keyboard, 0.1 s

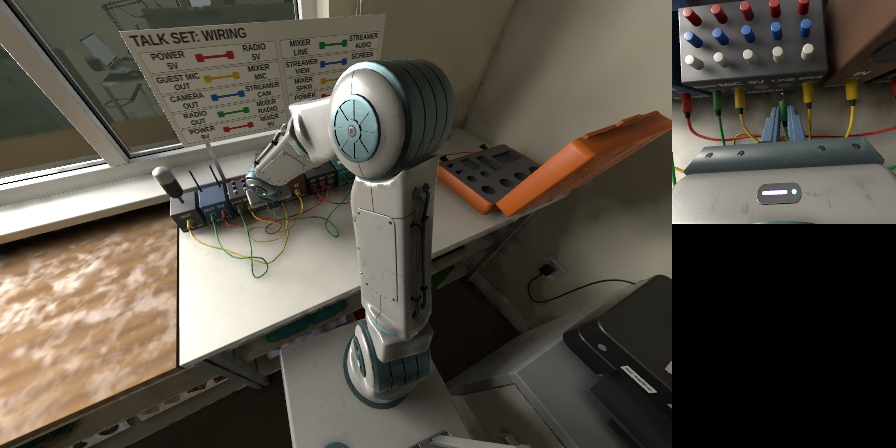R -205 502 515, -21 87 45, 91 0 42, 10. Base. Camera 548, 0 75 66, 100 0 0

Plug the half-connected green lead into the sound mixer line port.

> r1 w1 x10
